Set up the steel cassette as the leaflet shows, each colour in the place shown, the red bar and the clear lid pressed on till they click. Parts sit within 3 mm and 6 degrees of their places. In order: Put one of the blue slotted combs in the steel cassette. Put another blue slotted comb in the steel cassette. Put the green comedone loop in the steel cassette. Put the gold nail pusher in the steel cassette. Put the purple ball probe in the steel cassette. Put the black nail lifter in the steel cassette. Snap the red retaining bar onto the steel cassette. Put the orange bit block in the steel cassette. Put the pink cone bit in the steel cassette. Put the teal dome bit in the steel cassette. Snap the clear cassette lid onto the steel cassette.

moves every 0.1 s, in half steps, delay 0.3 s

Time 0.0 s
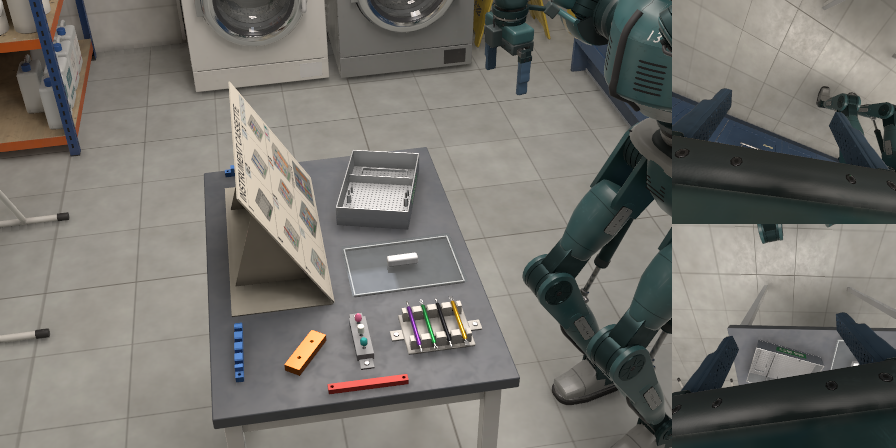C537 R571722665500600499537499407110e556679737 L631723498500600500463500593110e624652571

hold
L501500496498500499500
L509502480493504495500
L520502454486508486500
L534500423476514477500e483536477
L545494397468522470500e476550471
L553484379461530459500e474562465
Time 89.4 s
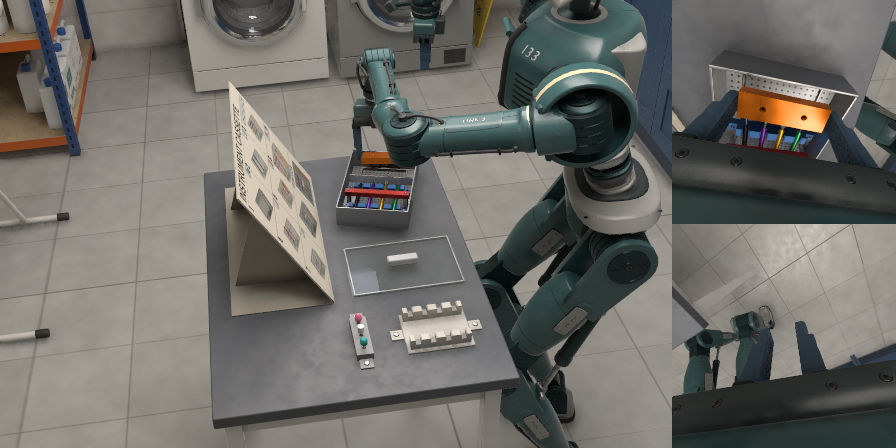C537 R539754745500600500518500598026e604705780 L509773673502599484598495482095e519719608

L500516500
L500512500
L498506500
L498502502
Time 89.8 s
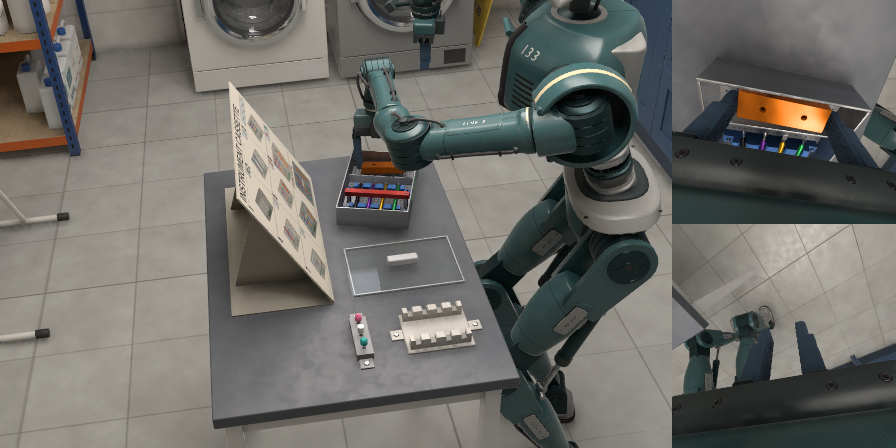C537 R539754745500600500518500598026e604705780 L509778673502599484598495482095e519722608

L498502504
L498502504
L498502502510500501500
L498506500520500504500
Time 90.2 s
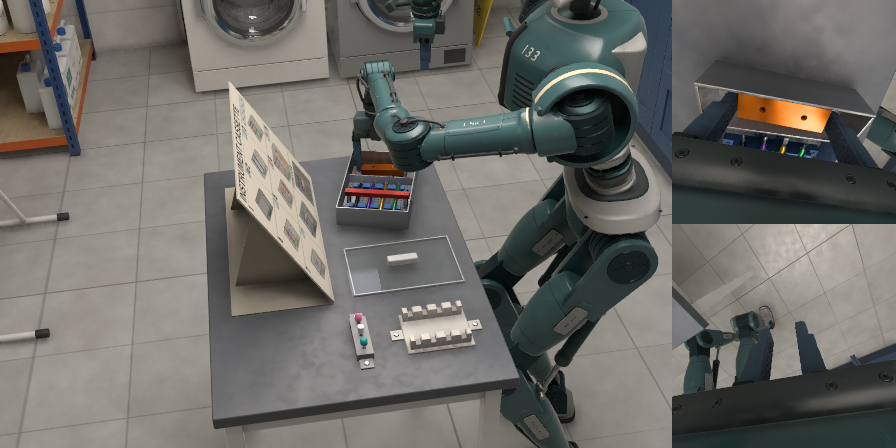C537 R539754745500600500518500598026e604705780 L509779674502599484598495482095e520722608

L498508500522502504500
L498510498518502504500
L498508498512500501500
L498508498
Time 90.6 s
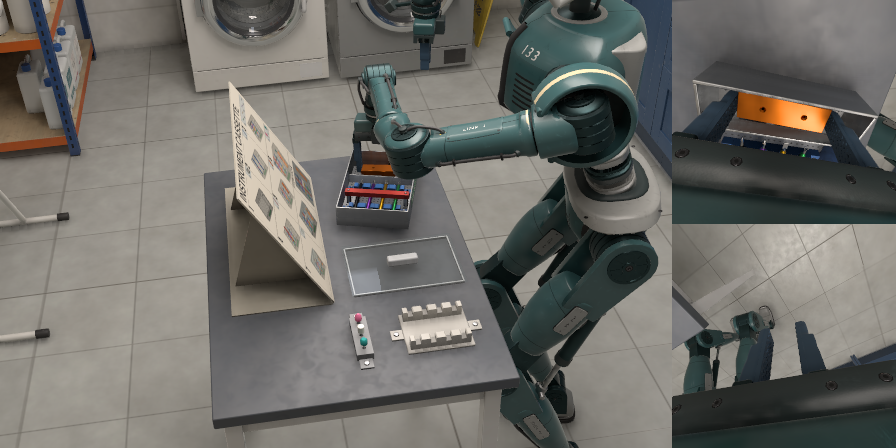C537 R539754745500600500518500598026e604705780 L509780674500600494598499481095e519724602

hold
hold
L500500500500500500500
hold
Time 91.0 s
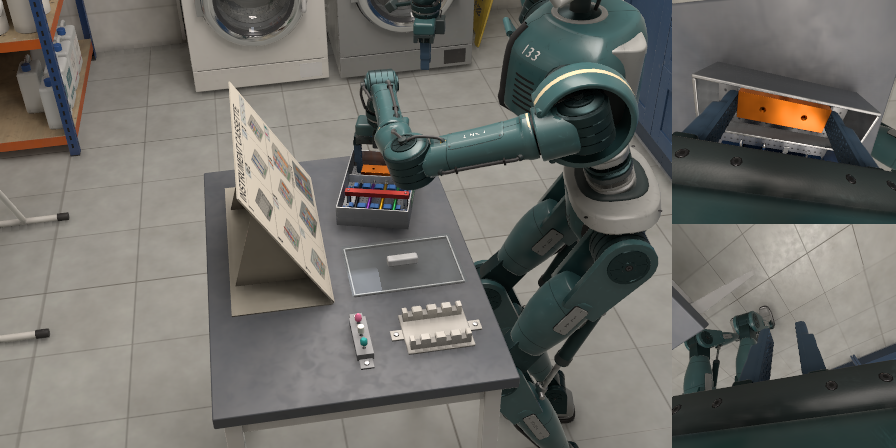C537 R539754745500600500518500598026e604705780 L509781674499600500598501481095e519726599

hold
hold
L498500500500500500510
L500500500500500500508
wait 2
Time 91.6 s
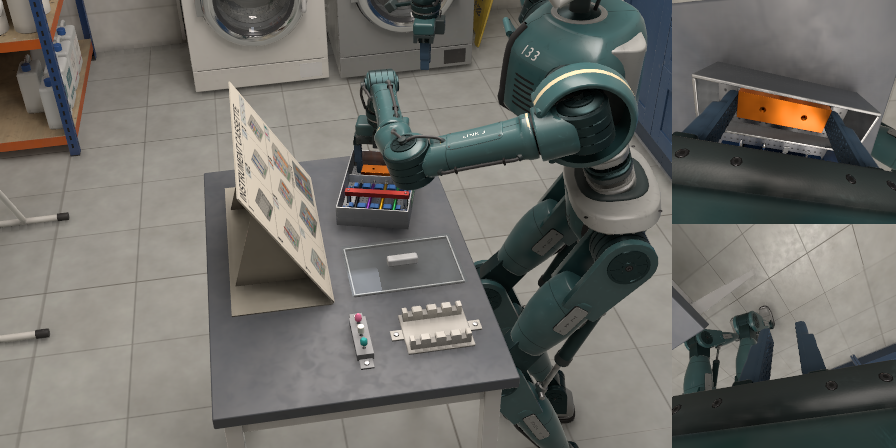C537 R539754745500600500518500598026e604705780 L509781674499600500598501481095e519726599

L500494500
L498478498
L498458496500500500460
L497434488500500500460
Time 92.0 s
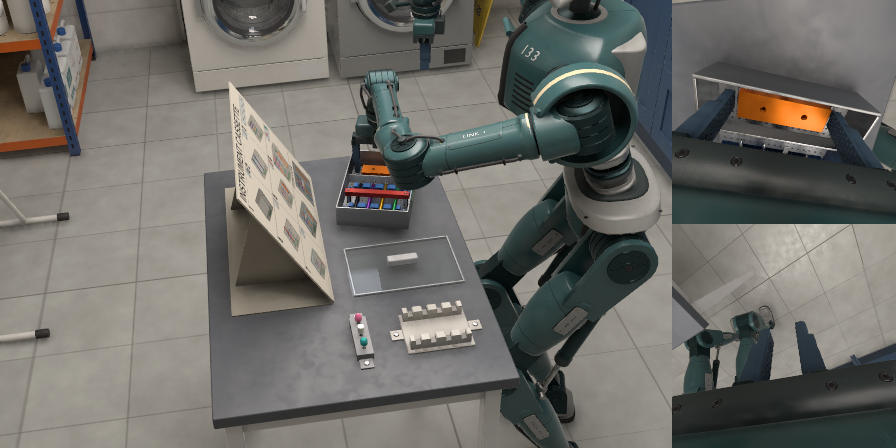C537 R539754745500600500518500598026e604705780 L509781674499600500598501481103e518725599

L495428470500500498460
L491446439500500500460
L488474411500502500460
L485492397498502500460
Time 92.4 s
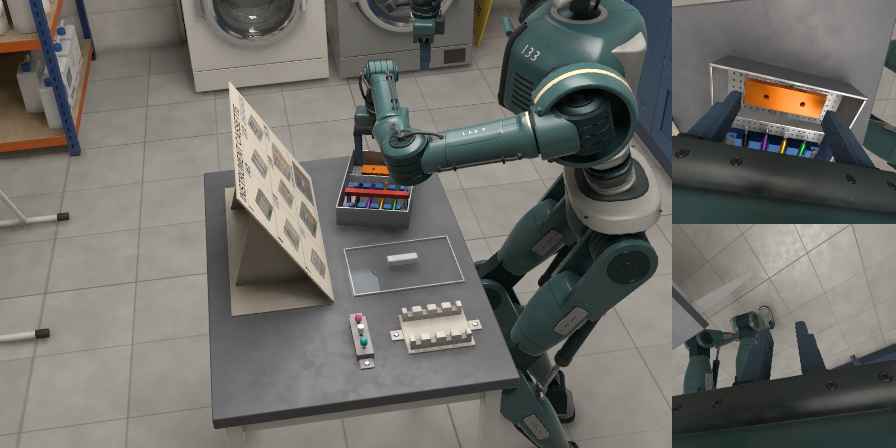C537 R539754745500600500518500598026e604705780 L508770672499600500598501481081e517720595

L485502395498502498465
L485506395e517498400
L485504395500502500500e524494402
L487504395500502500500e530494405
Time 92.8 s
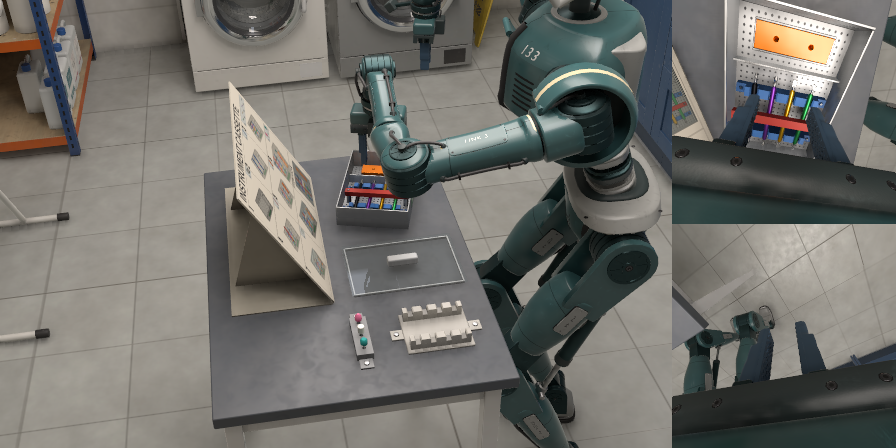C537 R539754745500600500518500598026e604705780 L506765652499600500598501480045e517719576

L487504395e536494409
L485504395
L485504395500502500500
L485504395
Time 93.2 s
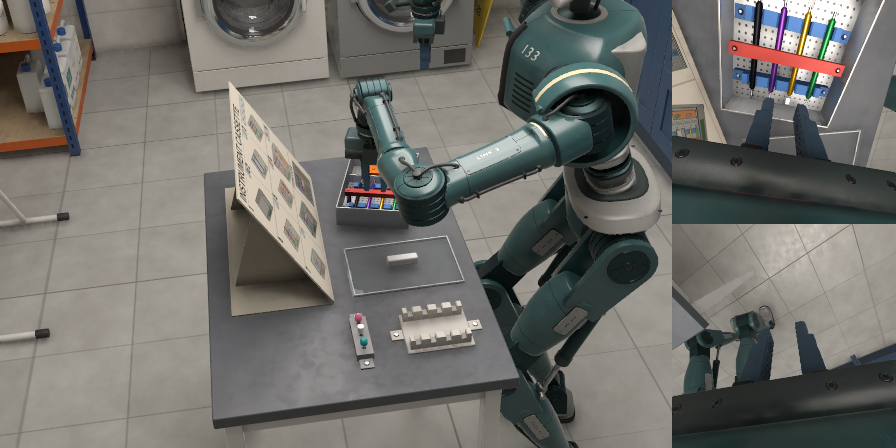C537 R539754745500600500518500598026e604705780 L503766630499600500598501478023e524718555

L485504395498502500500
L485504395
L485504395500502500500
L485504395
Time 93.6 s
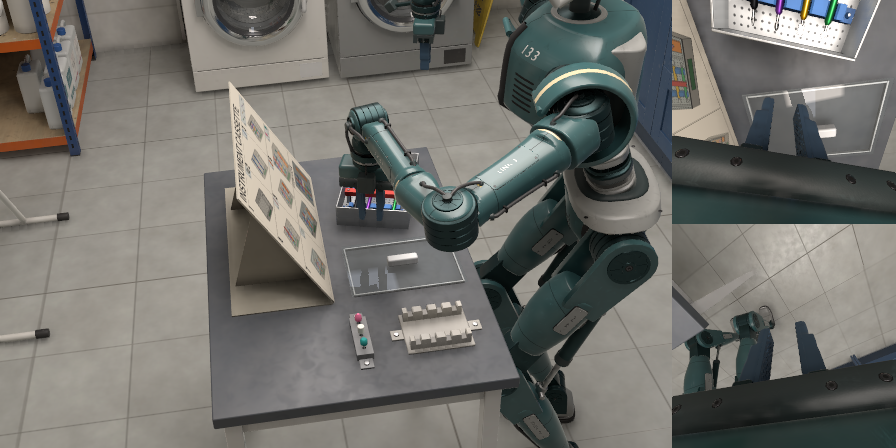C537 R539754745500600500518500598026e604705780 L499766607499600500597501477023e535717538

L487504397
L485502397498502500500
L485504397e547480466
L485504399
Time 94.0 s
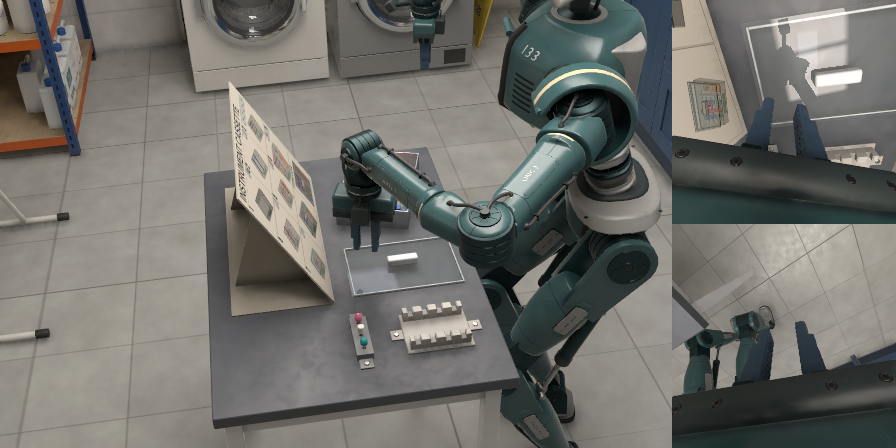C537 R539754745500600500518500598026e604705780 L496767584499600500597501476023e547715526

L488502405500502500500
L491502418
L493502440
L496502472
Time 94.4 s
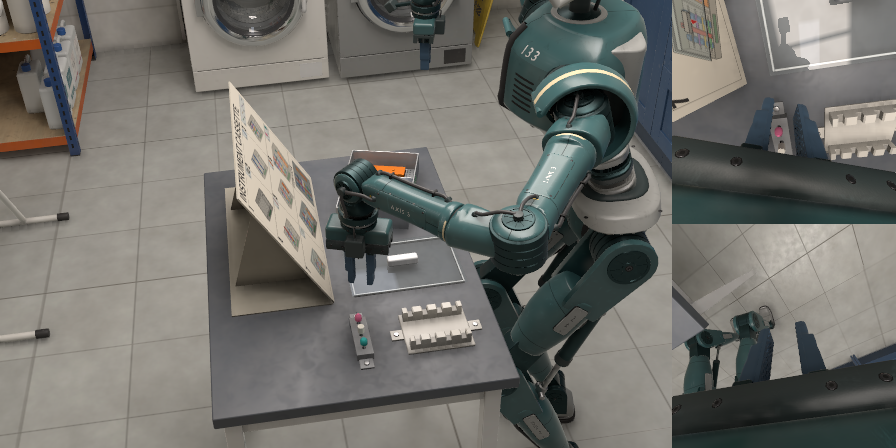C537 R539754745500600500518500598026e604705780 L493768562499600500597500475023e557711520

hold
L498500500
hold
L498502502
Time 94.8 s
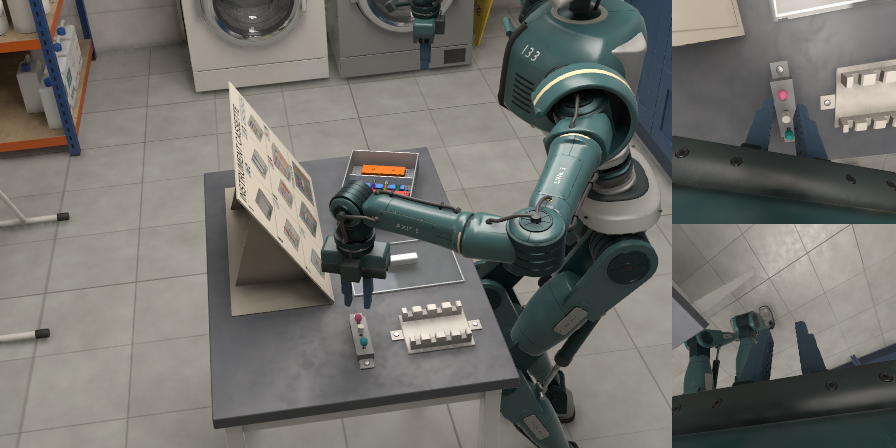C537 R539754745500600500518500598026e604705780 L492768552500600500597500474023e559711518

L498510504
L498520504
L498532502
L500536500
L500530500
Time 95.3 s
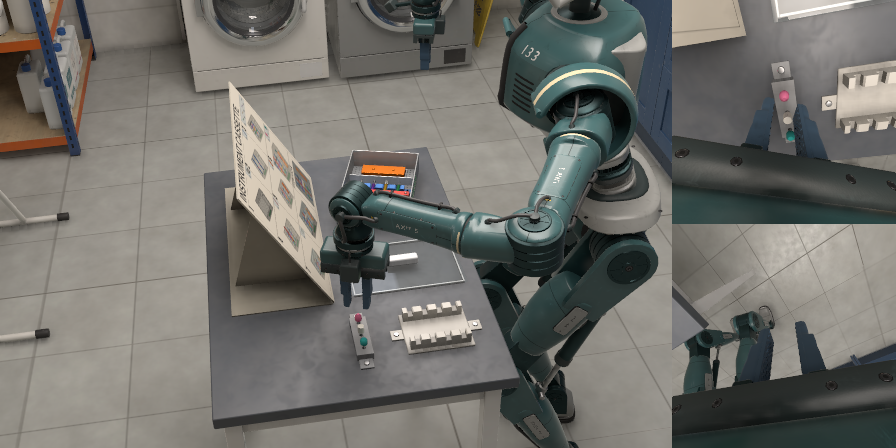C537 R539754745500600500518500598026e604705780 L491770553500600500597500474023e559712519

L500524500
L500514500
L500508500
L500504500
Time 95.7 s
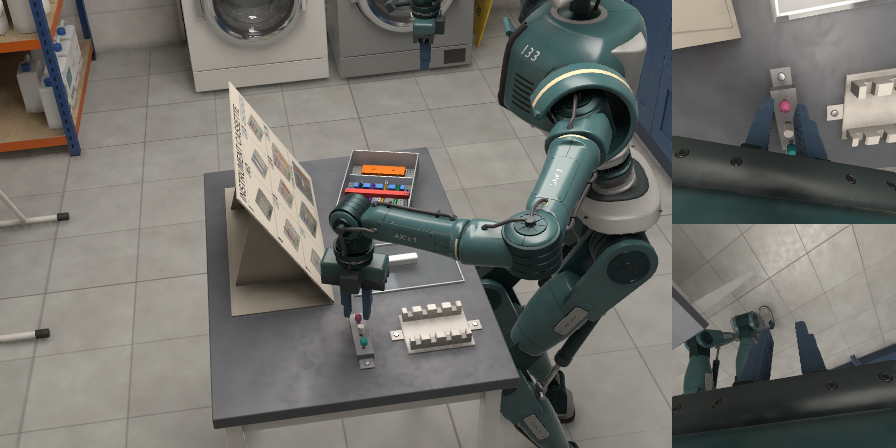C537 R539754745500600500518500598026e604705780 L491776553500600500597500474023e558713519

hold
hold
L500500500500500500477
hold
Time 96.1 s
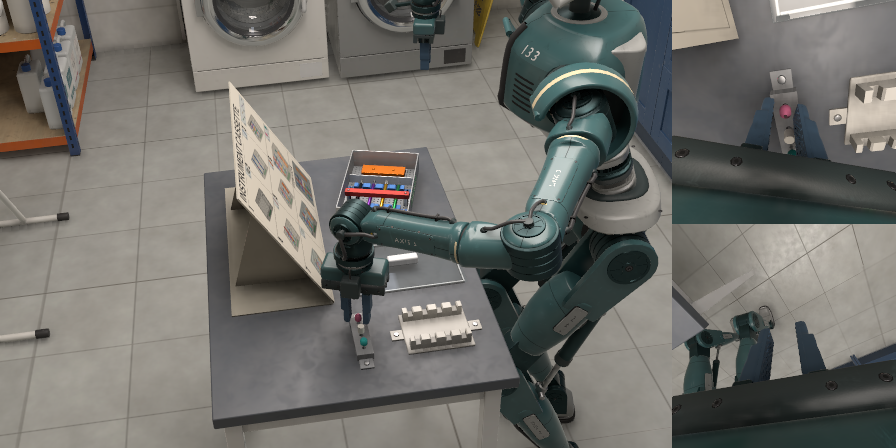C537 R539754745500600500518500598026e604705780 L491778553500600500597500474023e558714519

hold
hold
L500492500
L500472500
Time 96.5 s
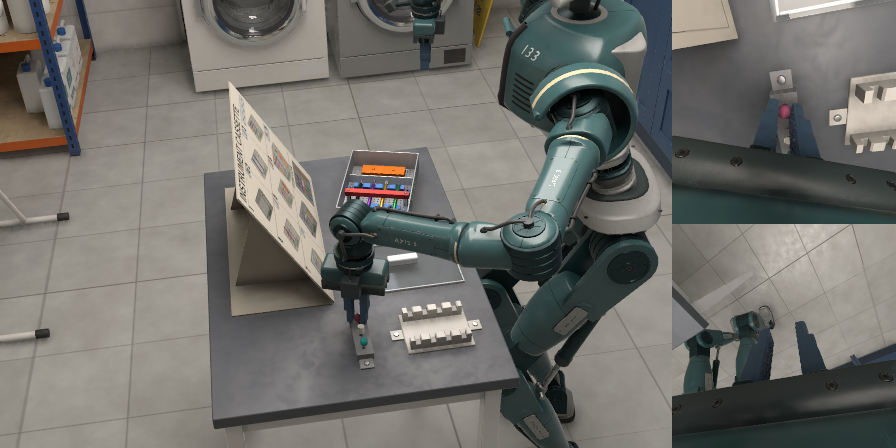C537 R539754745500600500518500598026e604705780 L491778553500600500597500474012e558714519

L500448502
L501428506
L504422522500504500500
L511438553500512500500
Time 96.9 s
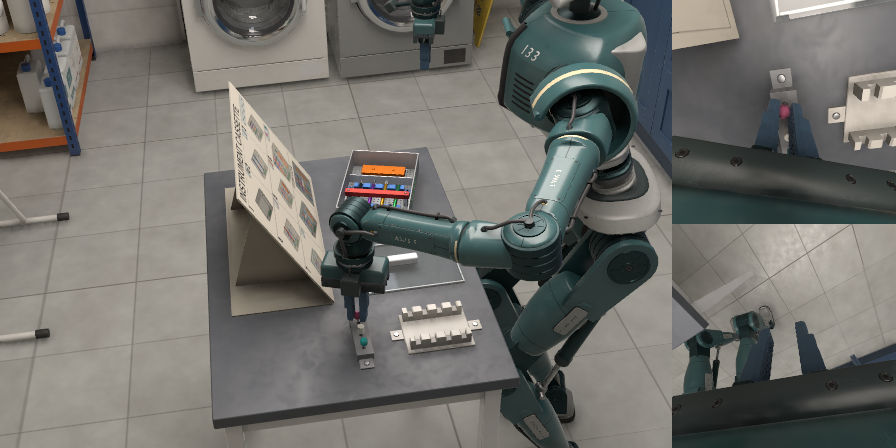C537 R539754745500600500518500598026e604705780 L491774553500600500597500474011e558712519

L515462583500516500500e467490517
L519486601500518498500
L519502605500518498500
L521508607500518500500
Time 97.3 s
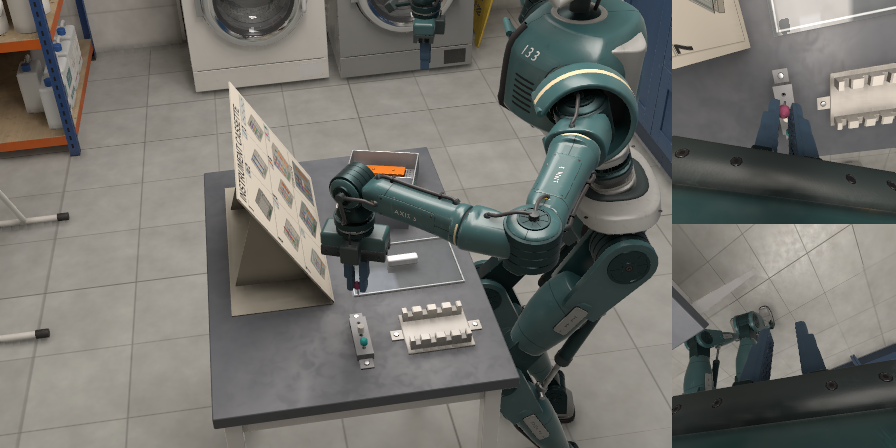C537 R539754745500600500518500598026e604705780 L493760561499600499595501469011e555710520

L521506605502518500500
L521506605502518500500
L519506605500518500500e441508555
L519506605500518500500e441504559
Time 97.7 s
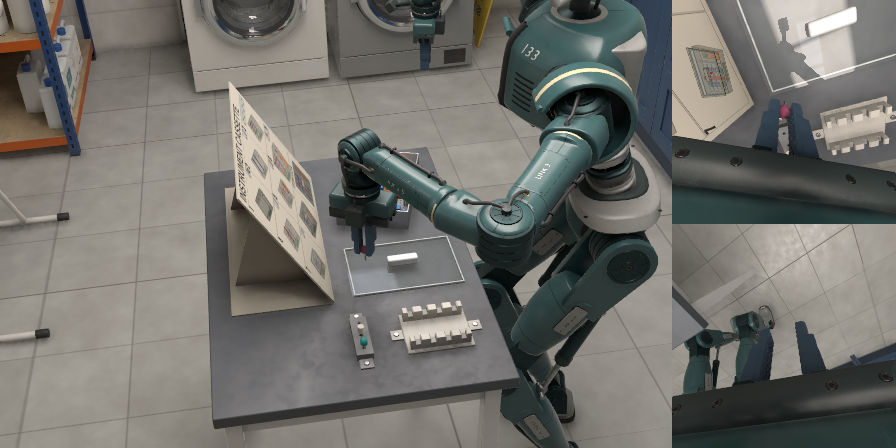C537 R539754745500600500518500598026e604705780 L497760583499600499590500457011e545712527

L519504605502518500500
L521506605502516498500
L521506605500516498500
L519506605500518500500
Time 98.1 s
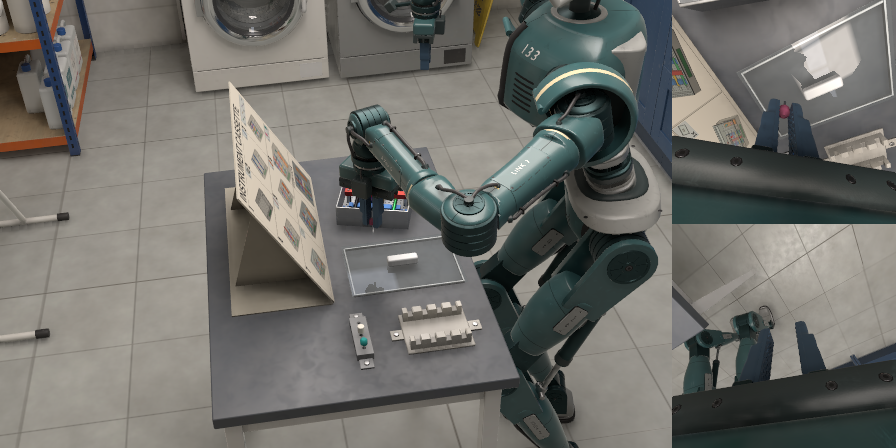C537 R539754745500600500518500598026e604705780 L501761606499600499583500445011e532714540

L519506605502518500500
L519506605502518500500
L521506607500518500500
L521504605500518500500
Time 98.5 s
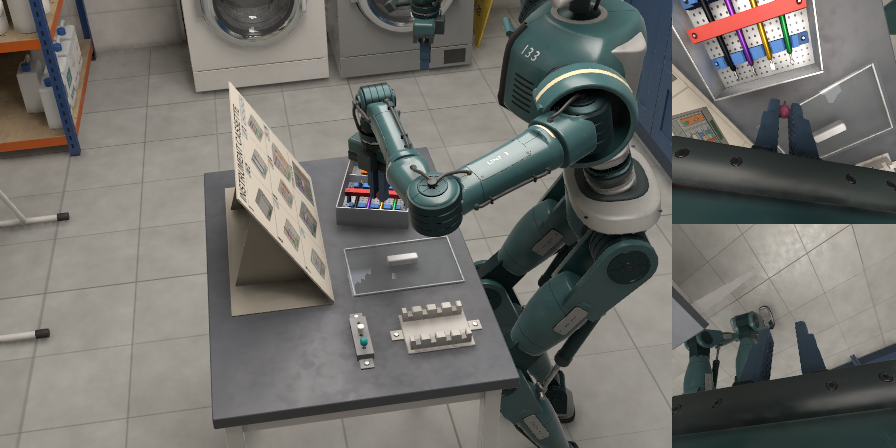C537 R539754745500600500518500598026e604705780 L506762629500600499575500434011e522717558

L519506605502518500500
L519506601502516502500
L518504595502516502500e496494591
L515504579500514500500e500492574
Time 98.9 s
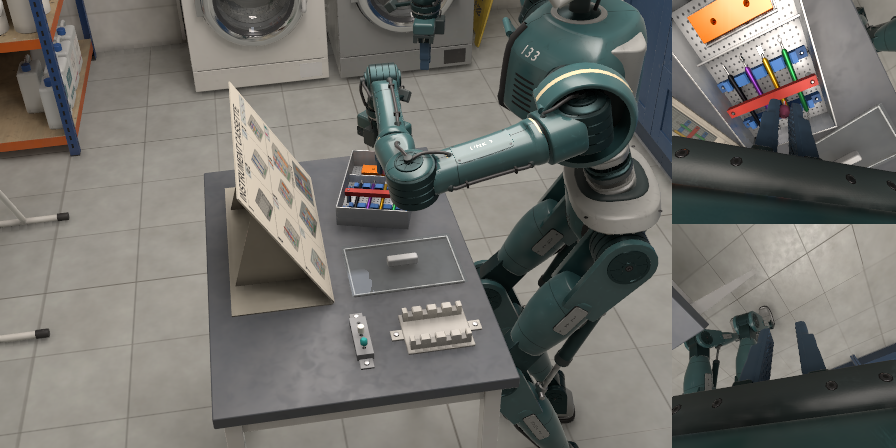C537 R539754745500600500518500598026e604705780 L510763651500600499566499425011e516718580

L511504557500510500500
L504502528
L501498508
hold
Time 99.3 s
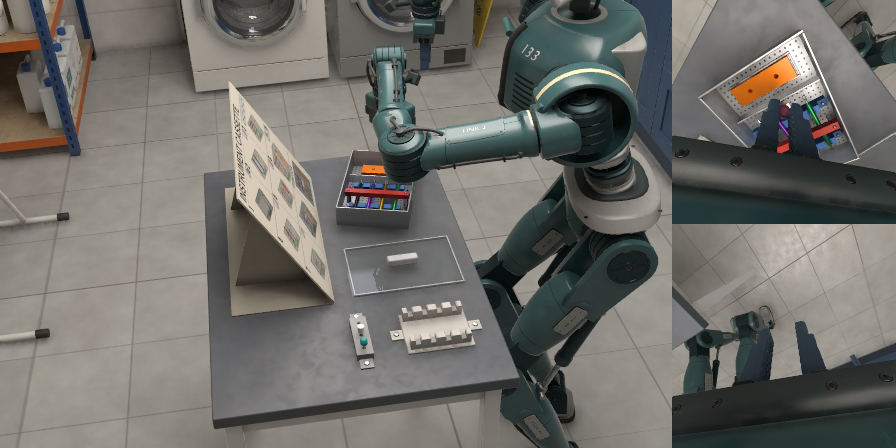C537 R539754745500600500518500598026e604705780 L514765670500600499557499418011e516717597

hold
L500508500503500506500
L500516502503500510500
L500526500503500508500
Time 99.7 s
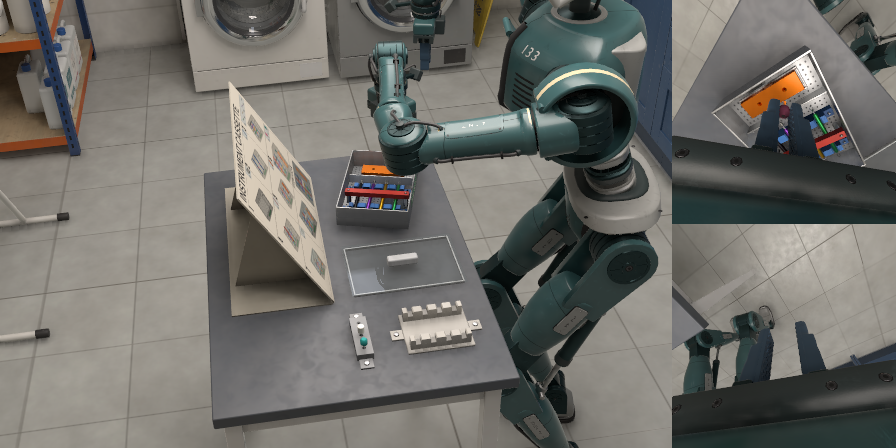C537 R539754745500600500518500598026e604705780 L514765672500600499556500417011e516717597

L500532500
L500532500
L500528500
L500520500
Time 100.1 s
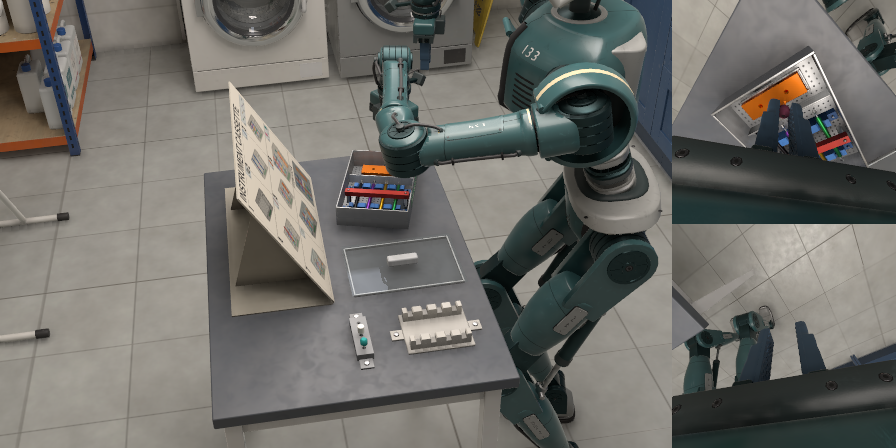C537 R539754745500600500518500598026e604705780 L514769672495600501556504418011e517719596

L500514500
L500510500
L500510500
L500510500
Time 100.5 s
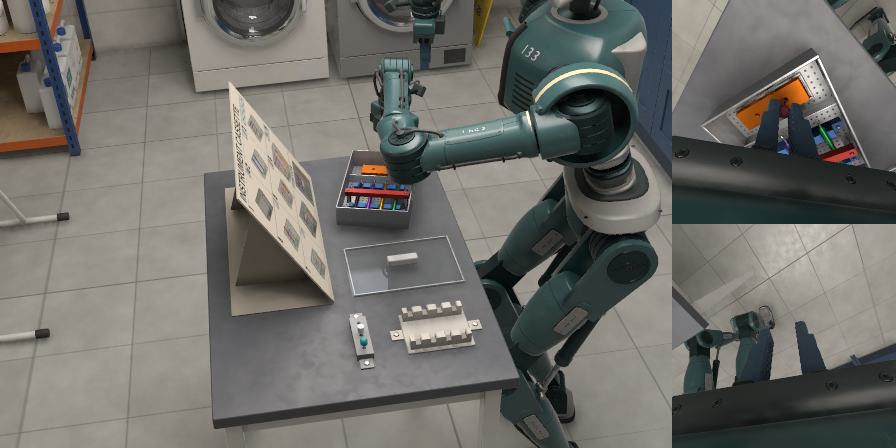C537 R539754745500600500518500598026e604705780 L514774672495600501556504417011e517721596

L498510500
L498508500
L500508500
L500508500
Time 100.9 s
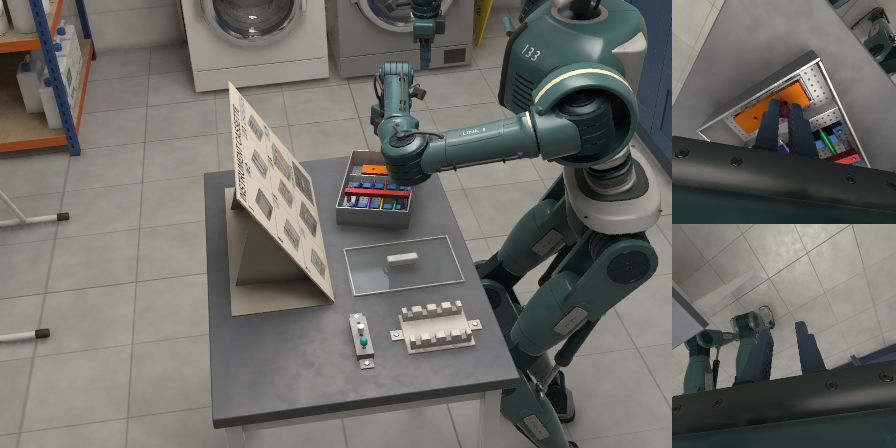C537 R539754745500600500518500598026e604705780 L514776672495600501556504417011e517722596

L500508500
hold
hold
L500500500
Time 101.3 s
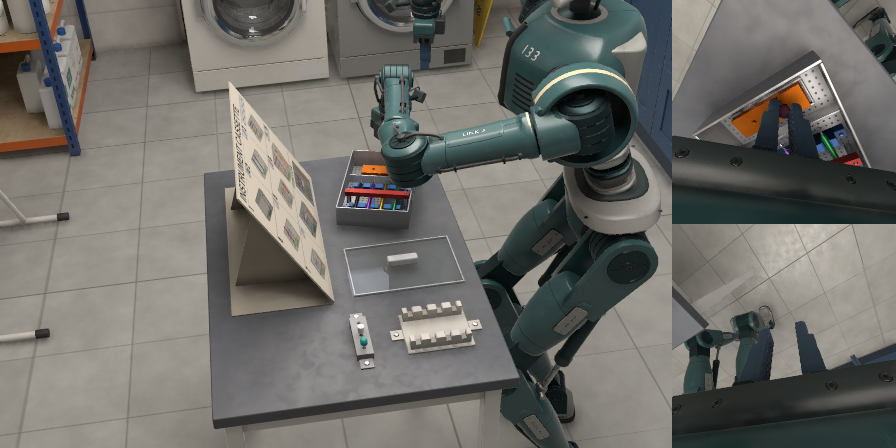C537 R539753745500600500518500598026e604705780 L514777672495600501556504417011e517723596

hold
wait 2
L500500500500500500510
hold
hold
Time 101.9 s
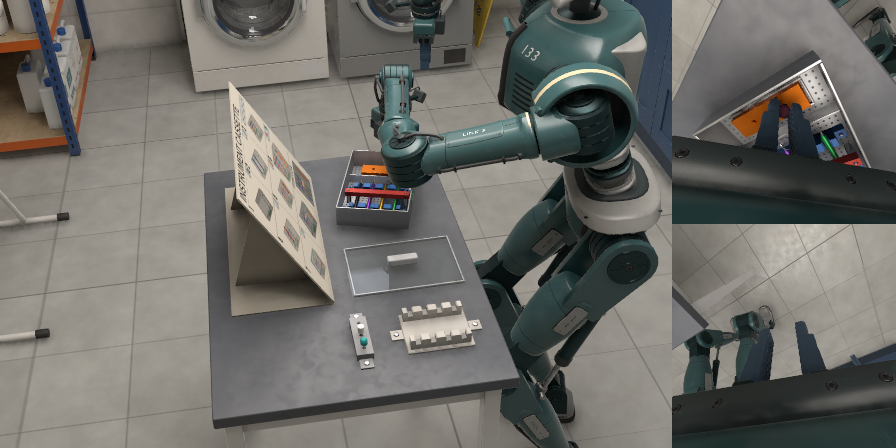C537 R539754745500600500518500598026e604705780 L514777672495600501556504417011e517723596

hold
L500494500
L500478500
L497458494
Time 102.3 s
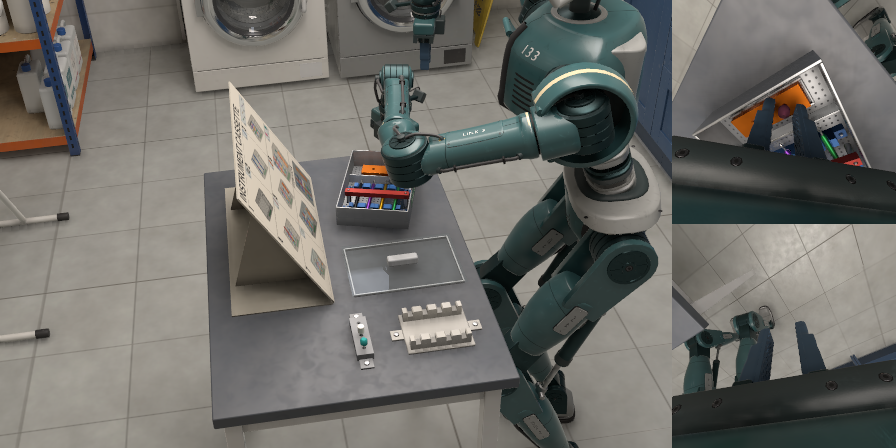C537 R539754745500600500518500598026e604705780 L514777672495600501556504417021e517723596

L494442476500502500503
L492442451
L487464421
L485488401498500498500
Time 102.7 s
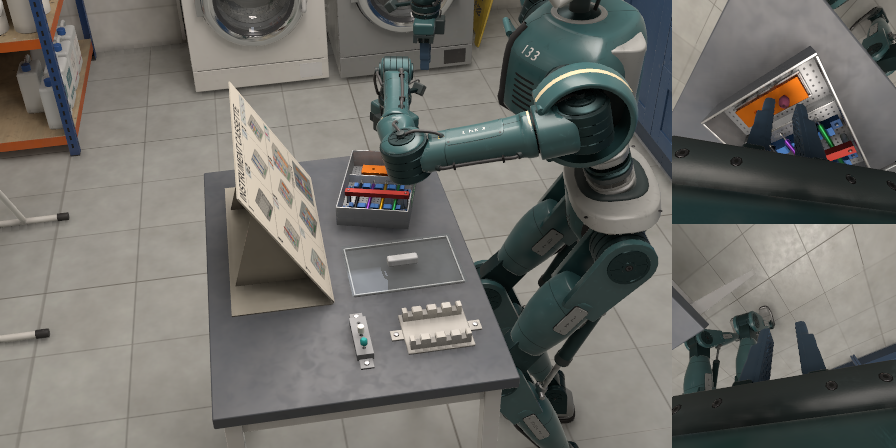C537 R539754745500600500518500598026e604705780 L514769670495600501556504417024e516719594

L485500397498502498500
L485504397500502498500
L485504395500502498500
L483504395
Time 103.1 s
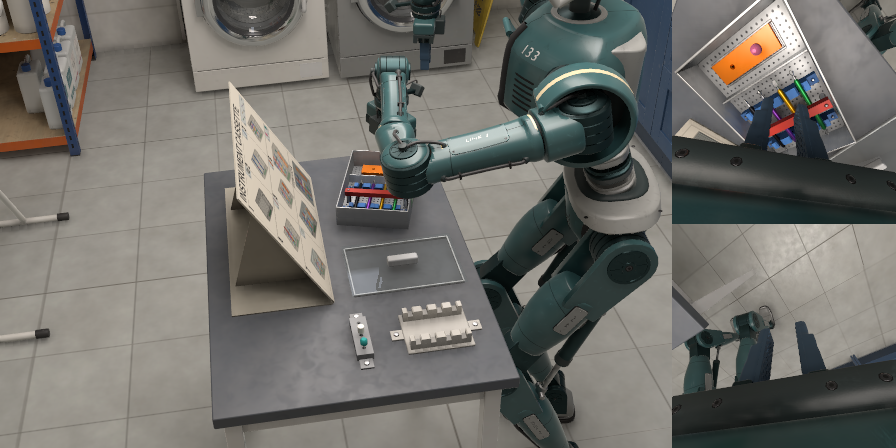C537 R539754745500600500518500598026e604705780 L511764651495600501555504417024e517717575

L483504397498502498500
L483504395e543486412
L483504395500502498500
L485504395500502498500
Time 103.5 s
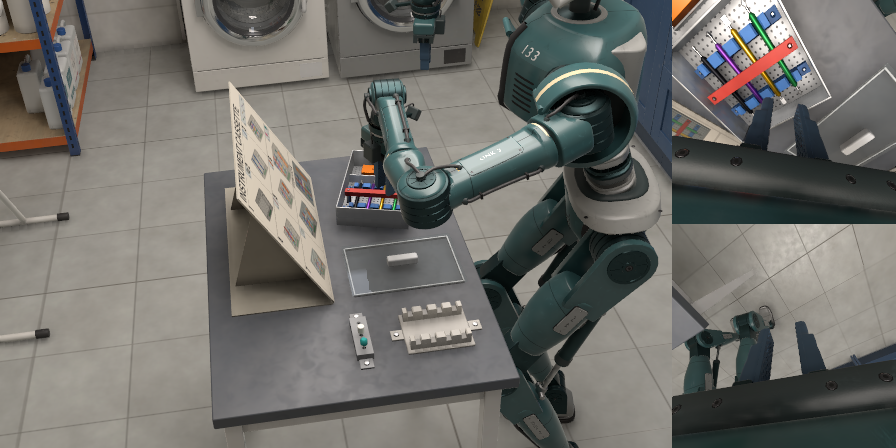C537 R539754745500600500518500598026e604705780 L507765628496600501554503416024e524717554

L485504395
L485502395498502500500
L483502395
L483504395500502498500
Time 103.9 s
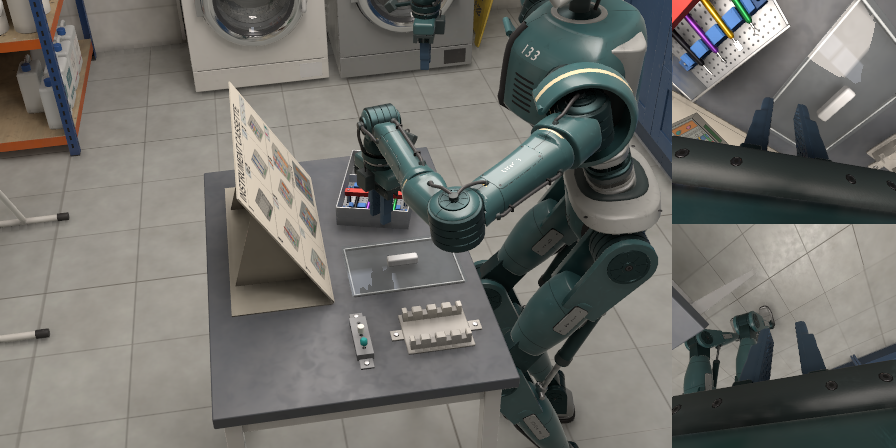C537 R539754745500600500518500598026e604705780 L504766606497600501553502415024e536715536

L485504395
L485504395498502498500
L483504397
L483504395
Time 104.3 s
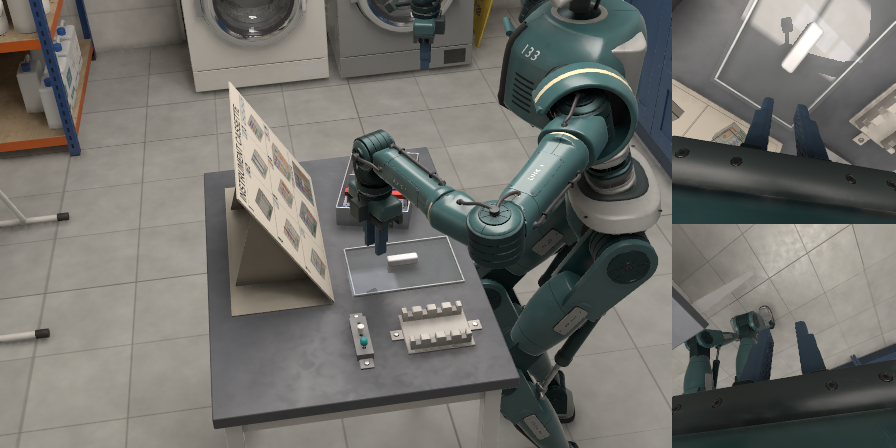C537 R539754745500600500518500598026e604705780 L500767583498600501552502414024e549713524

L485502395500502500500
L485502397
L483502399498502500500e531488485
L486504407e521488490
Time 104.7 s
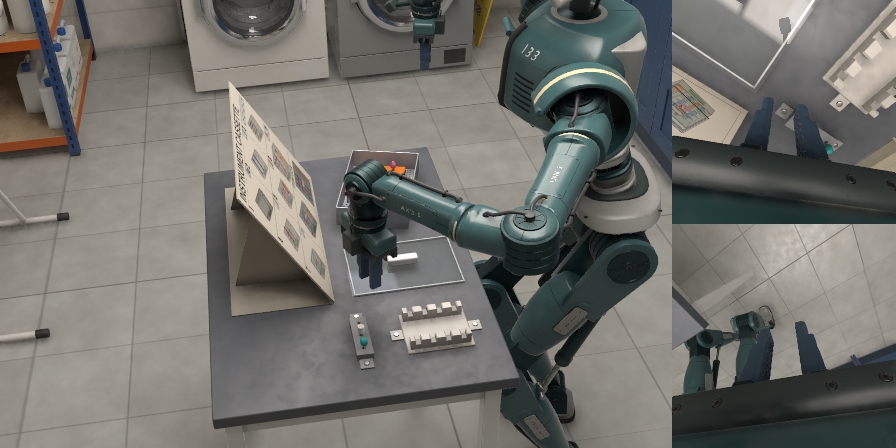C537 R539754745500600500518500598026e604705780 L497767560499600500551501414024e560710518

L487502421e512494495
L491502443e506498497
L495502470e506496497
L499500492500502500500
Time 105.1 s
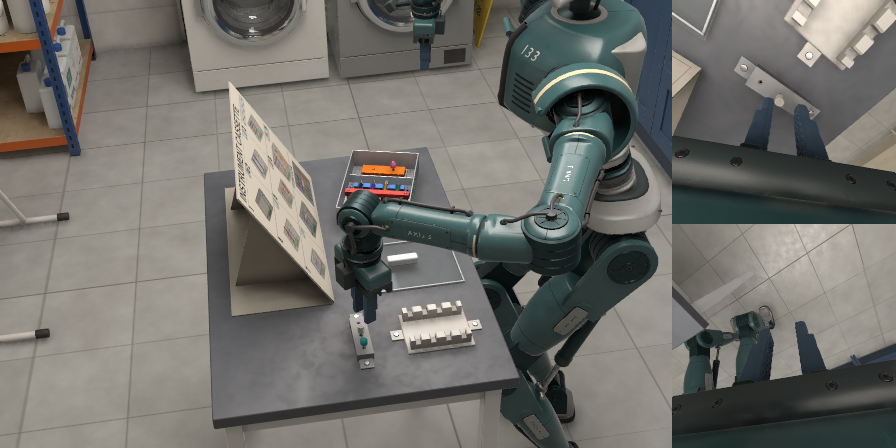C537 R539754745500600500518500598026e604705780 L494768541499600500550500413024e565708516

hold
hold
L500508502
L502520502
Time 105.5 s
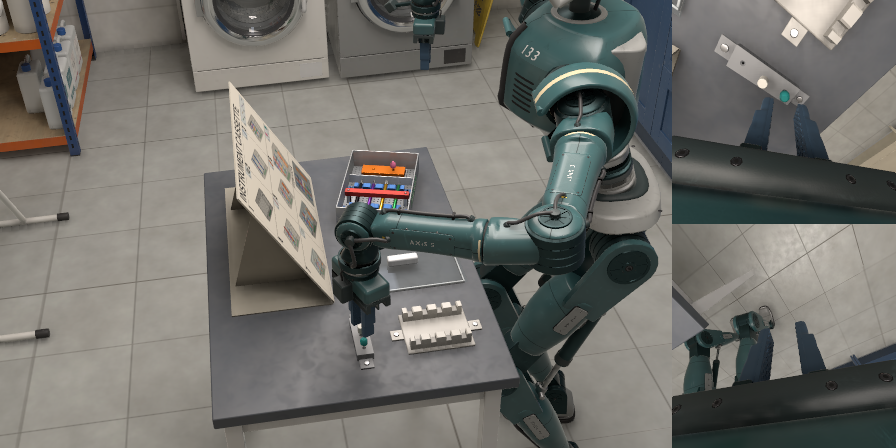C537 R539754745500600500518500598026e604705780 L493768537500600500549500413024e566708515

L504532502
L502536500
L500534500
L500526500
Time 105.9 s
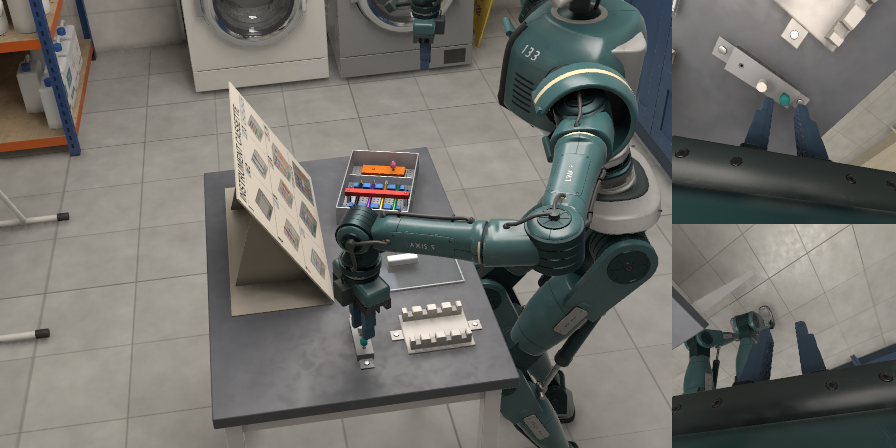C537 R539754745500600500518500598026e604705780 L493772537500600500549500413024e566709515

L500518500
L500510500
L500504500
hold
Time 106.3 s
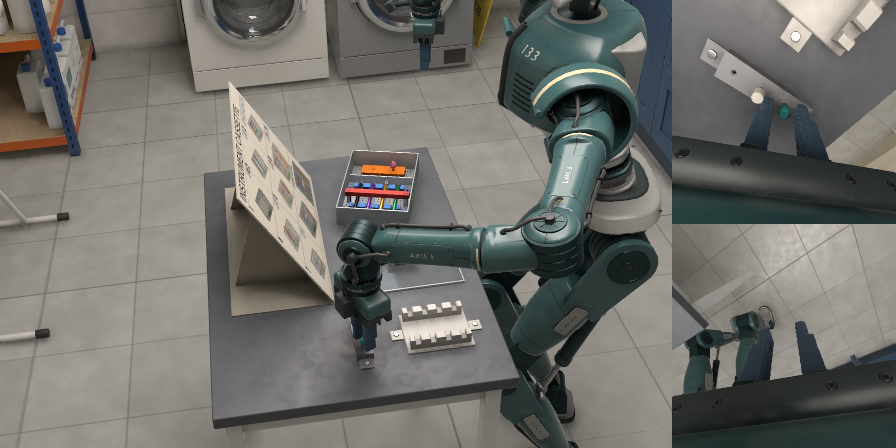C537 R539754745500600500518500598026e604705780 L493778537500600500549500413024e565710516

L500500500500498500475
hold
hold
hold
hold
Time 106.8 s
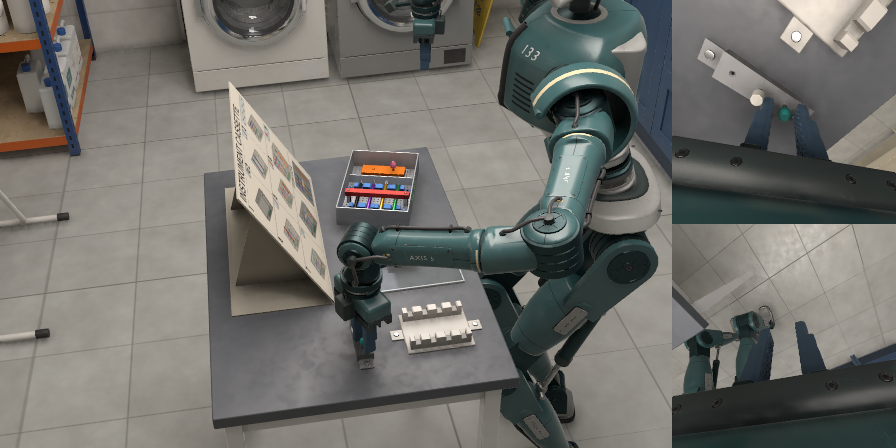C537 R539754745500600500518500598026e604705780 L493778537500600500550500413019e565710516

hold
L500496500
L500478500
L500454502
L501430506500502500500
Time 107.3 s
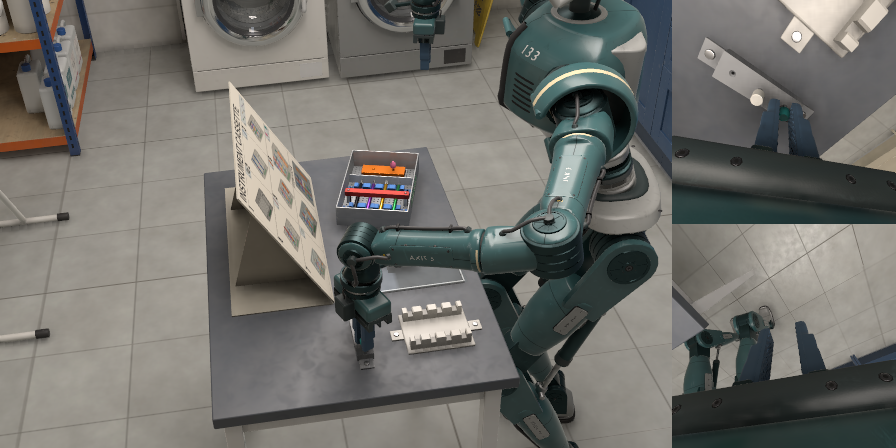C537 R539754745500600500518500598026e604705780 L493778537500600500550500413012e565710516

L501416516
L502430548500504498500
L505458582500506498500
L505484602500508500500
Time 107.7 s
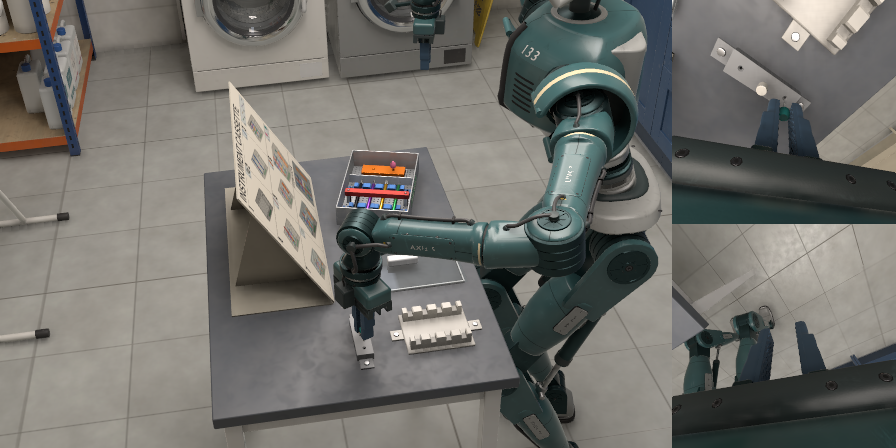C537 R539754745500600500518500598026e604705780 L494767538499600500549500413012e566708515

L505498608500506500500
L508506612502506498500e450502524
L508506612502508498500e444504531
L508504612500508500500e443510535
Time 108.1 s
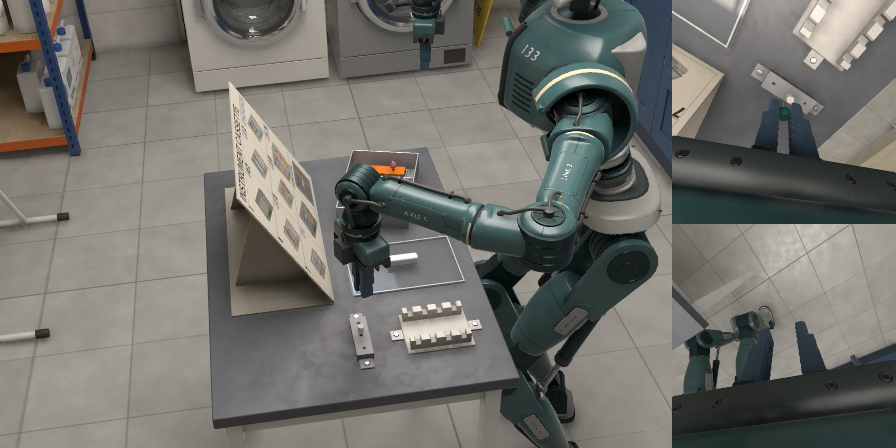C537 R539754745500600500518500598026e604705780 L495759555499600499545500411012e559708518

L507506610500506500500e439510541
L508506612502506500500e438510548
L507506610502508500500
L507504610500508500500
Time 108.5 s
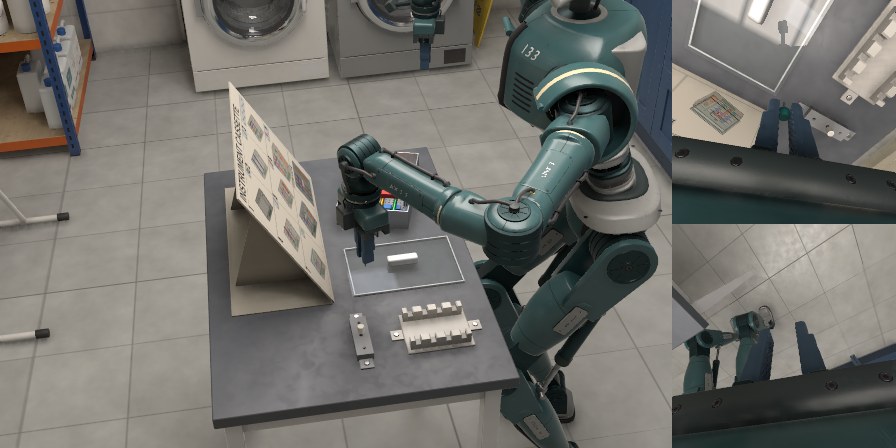C537 R539754745500600500518500598026e604705780 L497760579500600499541499409012e546710526

L507506610500508500500
L507506610500506500500
L507506610500506500500
L507504610502508500500
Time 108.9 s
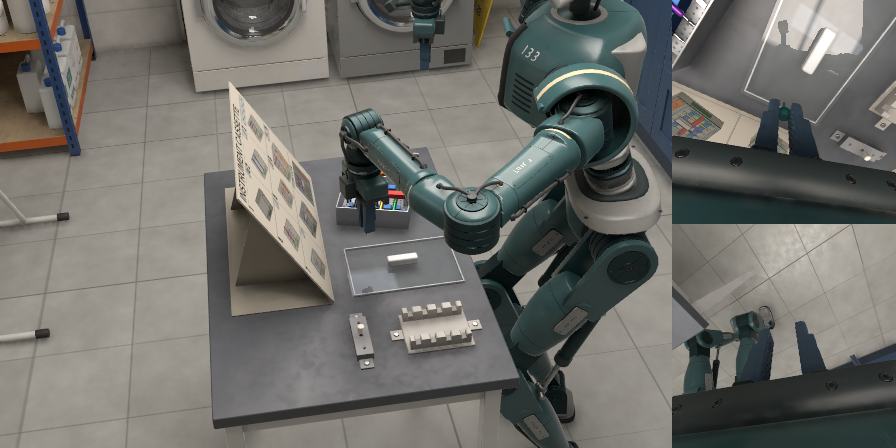C537 R539754745500600500518500598026e604705780 L498761603500600499536499407012e532712539

L507504610502508500500
L507506610500506500500
L507506610500506500500e468498597
L507504610500508502500
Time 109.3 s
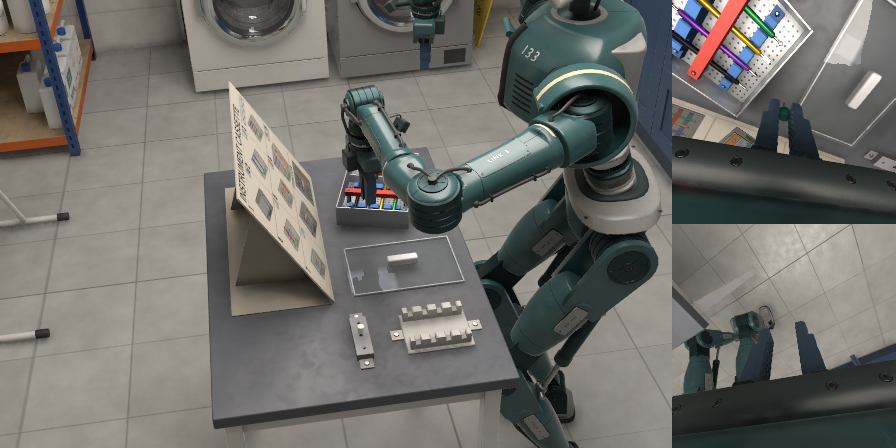C537 R539754745500600500518500598026e604705780 L500762627500600500531500405012e521715558

L507504610502508502500
L507504608502506500500
L507504604502506500500
L506504588500506502500
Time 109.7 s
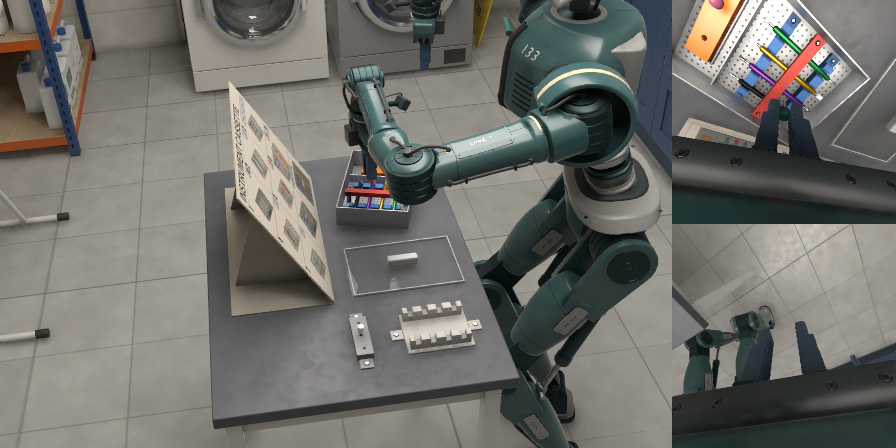C537 R539754745500600500518500598026e604705780 L502763651500600499526499403012e516715580

L504502568500506502500
L501500538
L499500512
hold
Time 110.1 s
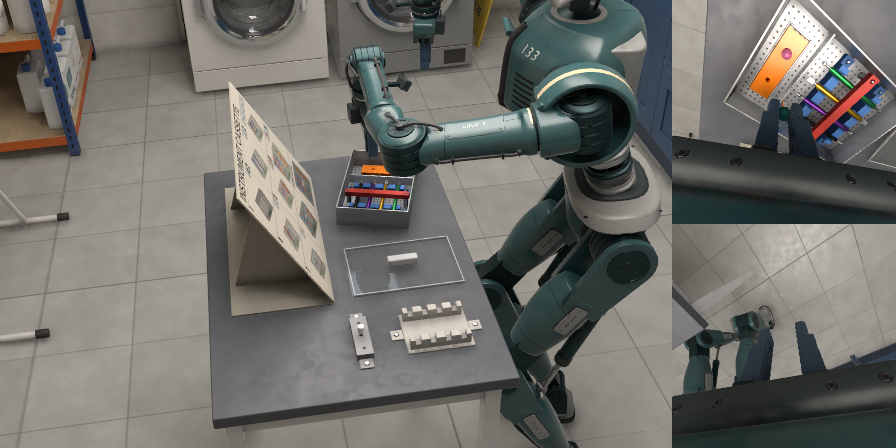C537 R539754745500600500518500598026e604705780 L503764671500600499521499402012e516715599

hold
L502506500500500502500
L502516500501500506500
L500526498
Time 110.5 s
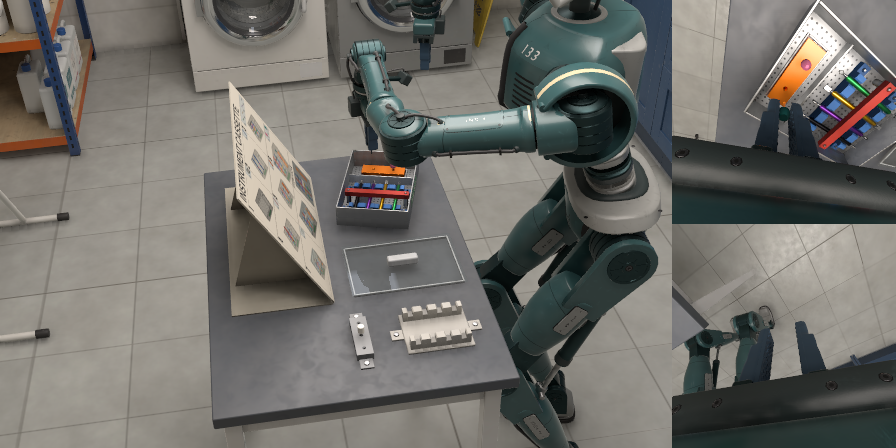C537 R539754745500600500518500598026e604705780 L503764674500600499520499402012e516715601

L500532498
L500532500
L500528500
L500520500
